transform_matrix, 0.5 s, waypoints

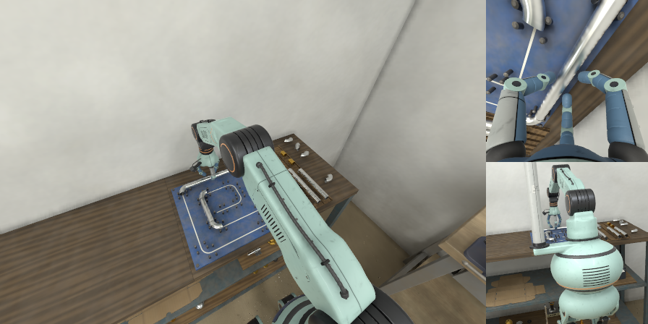R 649 39 841, 0 1 -100, 100 0 0, 41, tips 0 -29 146, 25 14 147, -25 14 147. Base. Camera 45 173 1528, 63 -32 -71, -45 -89 0
matrix: 0.001 1.000 -0.002 0.649 1.000 -0.001 0.011 0.039 0.011 -0.002 -1.000 0.841; gripper: 0.041; thumb: 0.000 -0.029 0.146; index: 0.025 0.014 0.147; middle: -0.025 0.014 0.147
base: 0.000 0.000 0.000

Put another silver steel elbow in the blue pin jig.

matrix: 0.001 1.000 -0.002 0.639 1.000 -0.001 0.011 0.040 0.011 -0.002 -1.000 0.887; index: 0.024 0.014 0.147; middle: -0.024 0.014 0.147
